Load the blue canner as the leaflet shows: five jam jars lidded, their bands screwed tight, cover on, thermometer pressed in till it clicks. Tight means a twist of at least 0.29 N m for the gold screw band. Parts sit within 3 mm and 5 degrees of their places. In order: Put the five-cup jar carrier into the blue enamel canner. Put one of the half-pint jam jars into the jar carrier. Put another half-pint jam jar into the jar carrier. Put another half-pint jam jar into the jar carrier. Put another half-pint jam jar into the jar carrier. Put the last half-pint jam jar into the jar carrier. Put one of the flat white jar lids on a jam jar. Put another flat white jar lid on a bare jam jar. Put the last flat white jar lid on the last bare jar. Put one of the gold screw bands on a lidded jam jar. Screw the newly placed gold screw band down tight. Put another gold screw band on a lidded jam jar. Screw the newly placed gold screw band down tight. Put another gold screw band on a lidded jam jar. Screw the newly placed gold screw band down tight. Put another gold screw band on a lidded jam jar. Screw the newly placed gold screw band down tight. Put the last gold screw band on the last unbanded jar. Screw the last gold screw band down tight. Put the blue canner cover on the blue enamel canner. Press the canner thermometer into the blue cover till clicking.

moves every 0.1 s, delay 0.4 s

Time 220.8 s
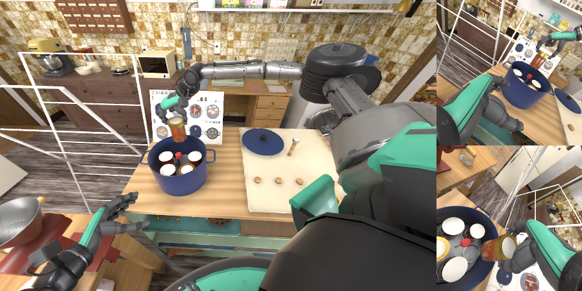C543 R458587373500598519401498511061t515509624i524584625m506586625r490543556l478542551e559527330 L444610295569547555562499422090t515506624i521400625m504400625r487400622l472400605e437600166 E468542

R500496499 L500501499
hold
hold
R500498499
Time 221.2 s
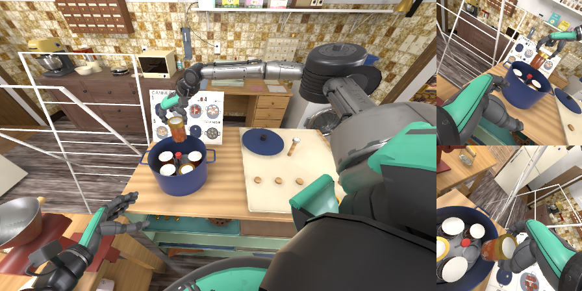C543 R458587373500598519401498511061t515509625i524585625m506586625r490543556l478542551e559527330 L444610295569547555562499422090t515506624i521400625m504400625r487400622l472400605e437600166 E468542

hold
hold
R500504499
R500513499e496500501
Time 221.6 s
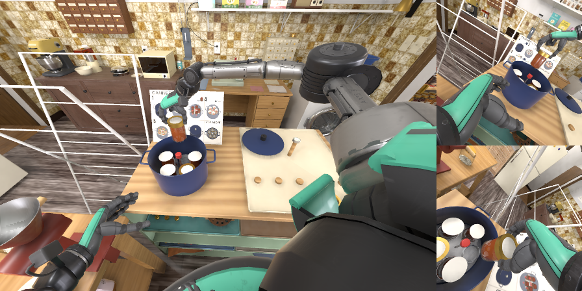C543 R458586373500598519401498511061t515509625i524585625m506586625r490543556l478542551e559526330 L444610295569547555562499422090t515506624i521400625m504400625r487400622l472400605e437600166 E468542

R500526499499499500500
R499537500
R499549500
R500554501500500500500
R500549500e490519502
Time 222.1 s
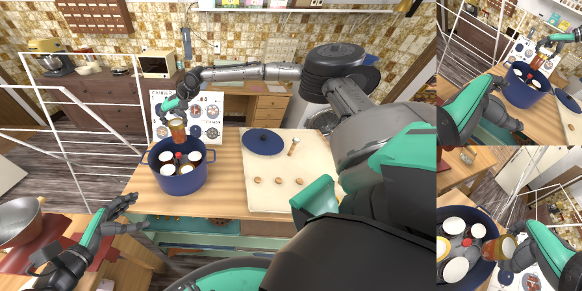C543 R458589373500598519401498511061t515509625i524585625m506586625r490543556l478542551e558527330 L444610295569547555562499422090t515506624i521400625m504400625r487400622l472400605e437600166 E468542

R500539500t503533494e491515501
R500527499e492511501
R501519499
R500512499
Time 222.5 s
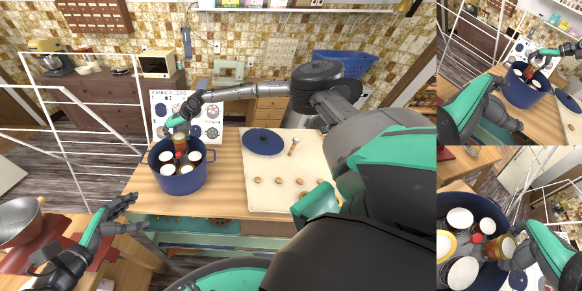C543 R458610373500598518401499510061t515510625i524585625m506586625r490543556l478542551e555534331 L444610295569547555563499422090t515506624i521400625m504400625r487400622l472400605e437600166 E468542

R500511500
R500511500
R500511500
R500507499
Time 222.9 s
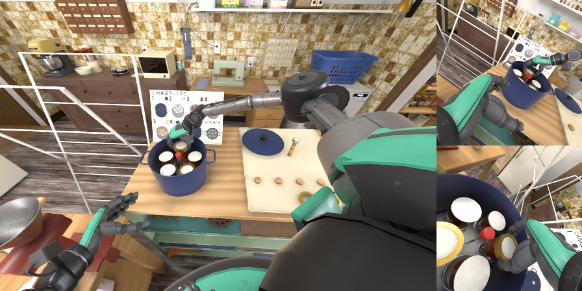C543 R458622373500598518401498510061t517509625i524585625m506586625r490543556l478542551e552540332 L444610295569547555563499422090t515506624i521400625m504400625r487400622l472400605e437600166 E468542

hold
hold
Rt500534493
hold
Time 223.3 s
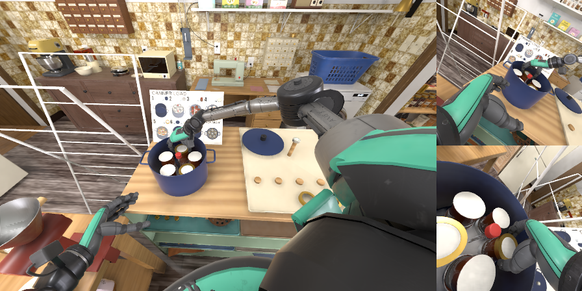C543 R458627373500598518401499510061t517509625i524585625m506586625r490543556l478542551e551543332 L444610295569547555562499422090t515506624i521400625m504400625r487400622l472400605e437600166 E468542

hold
hold
hold
R500500500
hold
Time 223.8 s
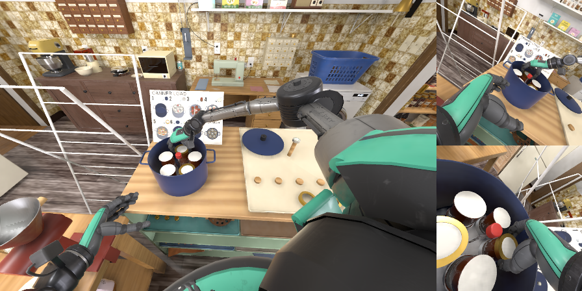C543 R458627373500598518401498510061t516509625i523585625m506586625r490543556l478542551e551543332 L444610295569547555562499422090t515506624i521400625m504400625r487400622l472400605e437600166 E468542

hold
Rt502532494i499486499
R500499499t501516499i499493500m500492499
Rt500499500i500501500m500500501
Rm500501500
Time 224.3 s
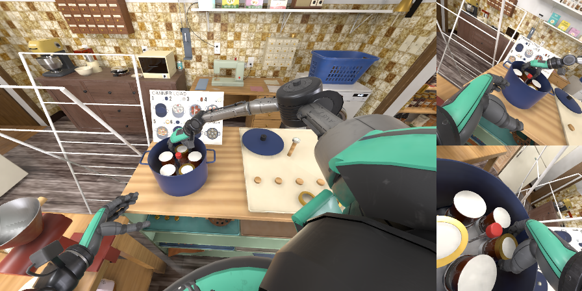C543 R458627373500598518401498510061t515509625i524585625m506586625r490543556l478542551e551543332 L444610295569547555562499422090t515506624i521400625m504400625r487400622l472400605e437600166 E468542

Rt500499500i500502500m500502500
R500499500t500499500i500502500m500502500
Rt500498500i500503500m500503500
Rt500493500i500505500m500505500r500498503l500499501
Rt500496500i500503500m500503500r500498506l501498505
R500499500i500501500m501500500r500498506l500498504
R500497500t500501500m500498500r500500503l501498506
R500489500r500500502
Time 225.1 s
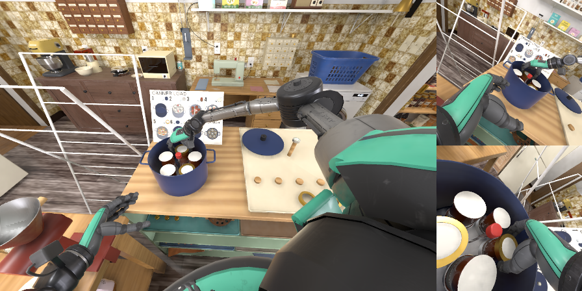C543 R458627373500598518401498510067t515506625i523587625m506589625r490543556l478542551e551543332 L444610295569547555562499422090t515506624i521400625m504400625r487400622l472400605e437600166 E468542

R500479499m500499500r500500502l501499504
R501463499t500501500e510482500
R506453501r500500502e513478500
R522454507499501499500r500500502e524479497
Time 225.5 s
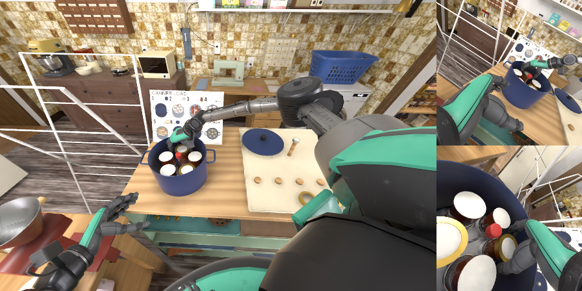C543 R458627373500598518401498510074t515502625i523591625m506591625r490540562l478540555e551543332 L444610295569547555562499422090t515506624i521400625m504400625r487400622l472400605e437600166 E468542

R542466513498502499500t500496500i500504500m500504500e537487493
R557484518498503500500 L501499500
R565501519497503500500
R568511520497503500500
